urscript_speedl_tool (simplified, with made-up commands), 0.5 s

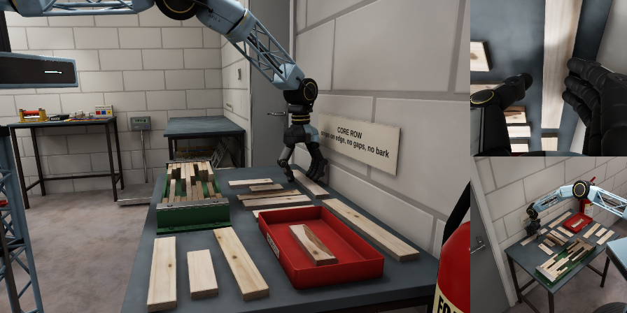R 216 301 1002, 4 100 1, 99 -4 15, 51, tips 0 -38 176, 30 36 178, 0 36 178, -30 36 178. Camera 336, -1 22 97, 100 3 0

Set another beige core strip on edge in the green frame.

speedl(in_tool([0.000, -0.023, 0.001, 0.01, 0.00, 0.00]), a=5)
rq_move(170)
set_thumb([0.000, 0.000, 0.000])
set_index([0.000, 0.000, 0.000])
set_middle([0.000, 0.000, 0.000])
set_ring([0.000, 0.000, 0.000])
